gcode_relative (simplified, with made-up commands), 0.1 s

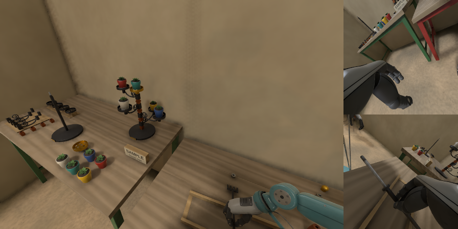R 352 -317 712, -10 7 -99, 62 79 -1, 2, tips 15 39 125, 22 56 125, 4 56 126. L 95 419 611, 0 0 -100, -100 0 0, 49, tips 15 -15 124, 21 -79 126, 4 -79 125. Base. Head -15 31. Camera 175 -24 1335, 83 -23 -51, -26 -96 0

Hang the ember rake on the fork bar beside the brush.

T1 G91 G1 X8.9 Y-1.2 Z12.6 A2.3 B2.5 C-1.3 S0.0
